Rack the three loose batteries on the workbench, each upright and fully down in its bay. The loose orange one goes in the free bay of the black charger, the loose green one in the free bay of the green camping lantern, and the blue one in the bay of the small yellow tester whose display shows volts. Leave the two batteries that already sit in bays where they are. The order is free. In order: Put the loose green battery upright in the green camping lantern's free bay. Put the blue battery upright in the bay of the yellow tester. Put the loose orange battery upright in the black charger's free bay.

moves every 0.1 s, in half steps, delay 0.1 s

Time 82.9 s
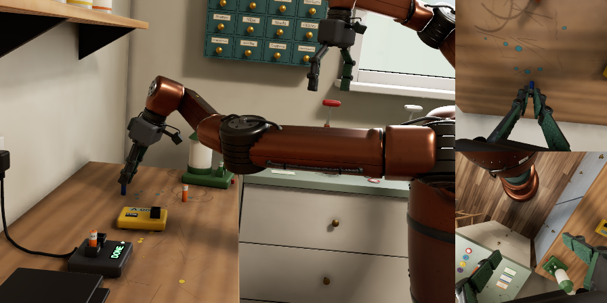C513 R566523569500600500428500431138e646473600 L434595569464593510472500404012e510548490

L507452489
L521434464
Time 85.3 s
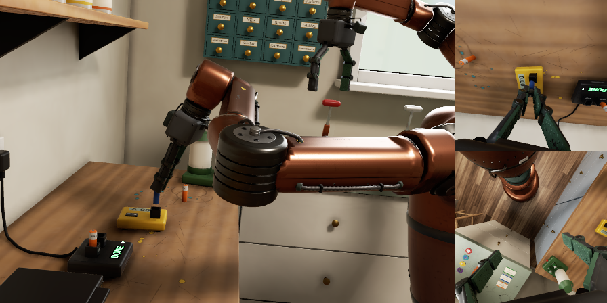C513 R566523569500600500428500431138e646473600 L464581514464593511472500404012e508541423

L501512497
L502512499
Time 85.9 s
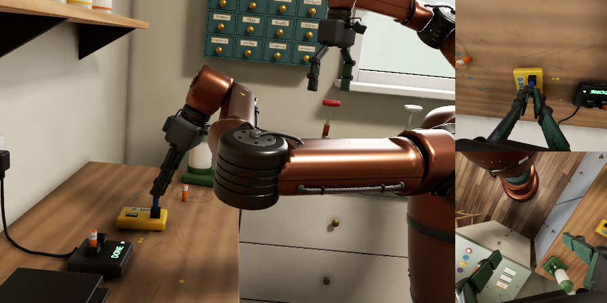C513 R566523569500600500428500431138e646473600 L464584514464593511472500404012e508543422

L502512499
L502512499
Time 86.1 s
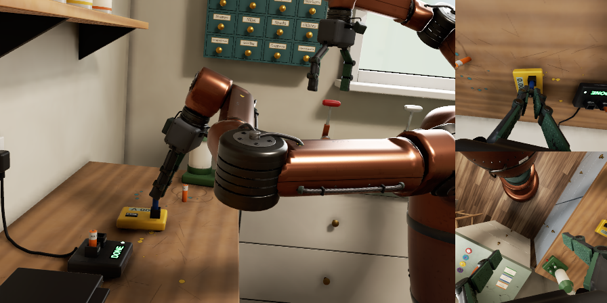C513 R566523569500600500428500431138e646473600 L464585514464593511472500404012e508543422

L502512499
L500510500
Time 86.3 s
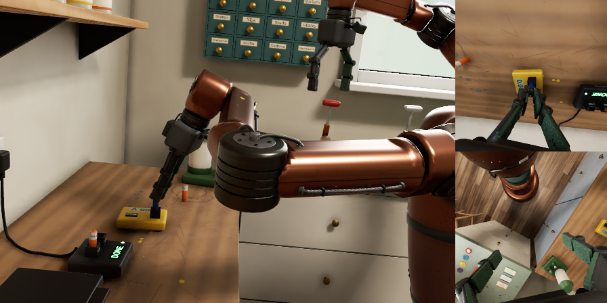C513 R566523569500600500428500431138e646473600 L464586514464593511472500404012e508543422

L500510500
L500510500
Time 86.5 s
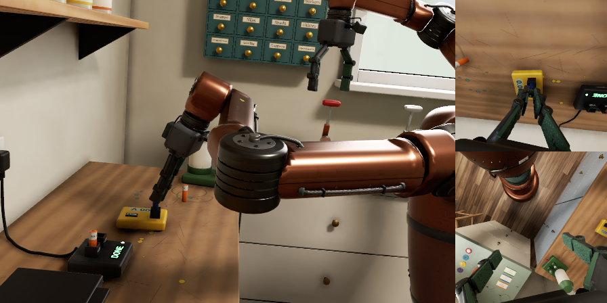C513 R566523569500600500428500431138e646473600 L464587514464593511472500404012e508544422

L502510499
hold
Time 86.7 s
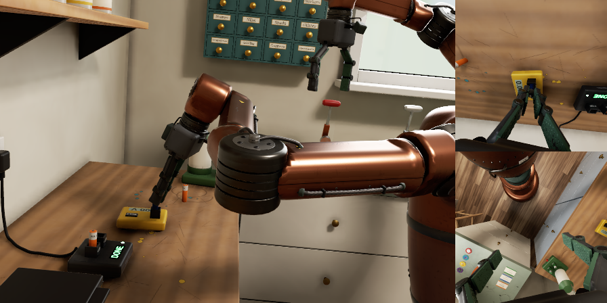C513 R566523569500600500428500431138e646473600 L464588514464593511472500404012e508544421

hold
hold
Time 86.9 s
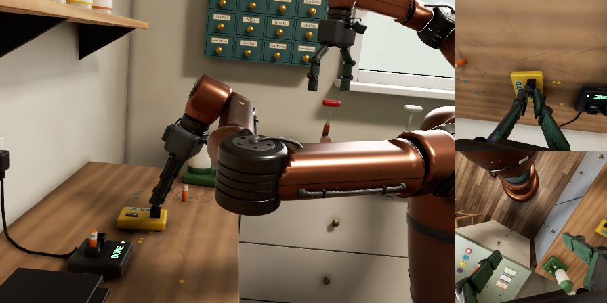C513 R566523569500600500428500431138e646473600 L464588514464593511472500404012e508544421

L500502500500500500515
hold
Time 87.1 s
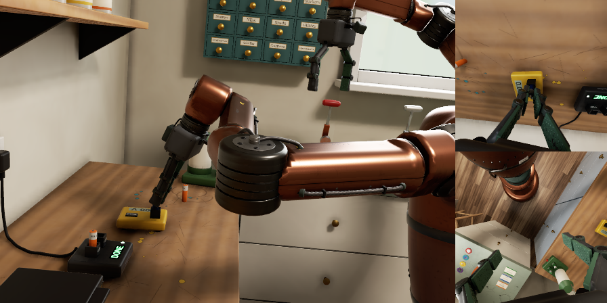C513 R566523569500600500428500431138e646473600 L464588514464593511472500404013e508544421

hold
hold
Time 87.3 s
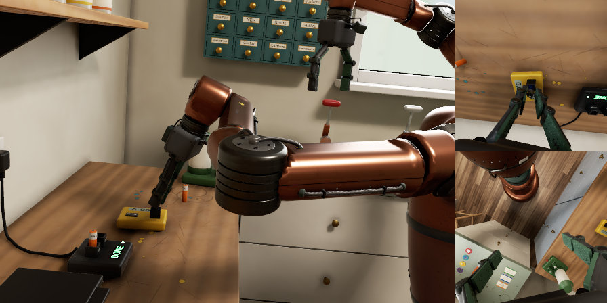C513 R566523569500600500428500431138e646473600 L464589514464593511472500404027e508545421

hold
hold
L503484501
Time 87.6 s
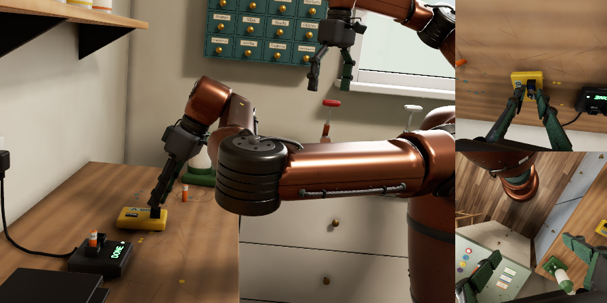C513 R566523569500600500428500431138e646473600 L464589514464593511472500404027e508545421

L501460504
L507442525499500498500
